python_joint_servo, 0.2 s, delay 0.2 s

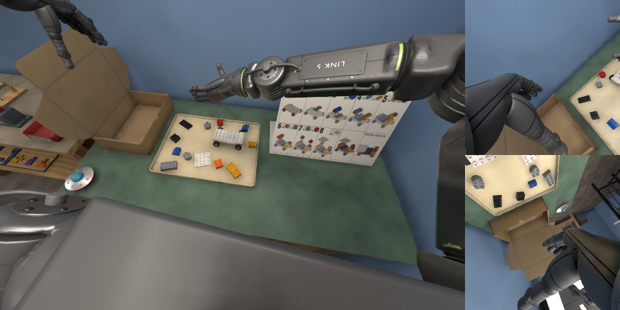R joints 108 15 -113 100 -14 0 1, 509 184 305, 68 73 -2, -61 56 -56, 81, tips 13 -10 103, 18 89 104, 3 90 105, -11 90 102, -24 88 86. L joints 31 117 -8 115 110 -67 21, 399 406 408, 0 0 -100, -100 0 0, 81, tips 13 10 103, 18 -89 104, 3 -90 105, -11 -90 102, -24 -88 86. Torso joints 723. Camera 119 18 577, 50 12 -86, 23 -97 0
right.servo_j([1.894, 0.254, -1.973, 1.745, -0.246, 0.004, 0.026])
right.gripper.move(0.081)
right.move_thumb(0.013, -0.010, 0.103)
right.move_index(0.018, 0.089, 0.104)
right.move_middle(0.003, 0.090, 0.105)
right.move_ring(-0.011, 0.090, 0.102)
right.move_little(-0.024, 0.088, 0.086)
left.servo_j([0.545, 2.034, -0.142, 2.011, 1.911, -1.167, 0.360])
left.gripper.move(0.081)
left.move_thumb(0.013, 0.010, 0.103)
left.move_index(0.018, -0.089, 0.104)
left.move_middle(0.003, -0.090, 0.105)
left.move_ring(-0.011, -0.090, 0.102)
left.move_little(-0.024, -0.088, 0.086)
torso.move(0.723)

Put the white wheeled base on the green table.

right.servo_j([1.770, 0.304, -1.970, 1.853, 0.477, -0.602, 0.872])
left.servo_j([0.545, 2.034, -0.140, 2.010, 1.912, -1.168, 0.360])
